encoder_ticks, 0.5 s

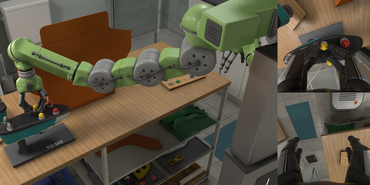R joints 24 -29 81 64 114 155 0, 416 -342 113, 0 0 -100, 0 100 0, 126, tips 18 -74 147, 18 74 147, -18 74 147, -18 -74 147. L joints 52 65 -6 51 116 148 145, 440 687 186, -7 1 -100, -19 -98 0, 16, tips 18 16 147, 18 -16 147, -18 -14 146, -18 14 147. Torso joints 753. Base. Camera -613 790 982, 71 -38 -59, -47 -88 1
2317,1721,2964,2773,3341,3816,2047,126,18,-74,147,18,74,147,-18,74,147,-18,-74,147,2643,2792,1981,2630,3371,3728,3703,16,18,16,147,18,-16,147,-18,-14,146,-18,14,147,753,0,0,2048

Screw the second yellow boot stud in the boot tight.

2317,1722,2964,2773,3341,3816,2047,126,18,-74,147,18,74,147,-18,74,147,-18,-74,147,2641,2787,1995,2618,3402,3682,3467,0,18,6,142,18,1,140,-18,0,140,-18,0,141,753,0,0,2048
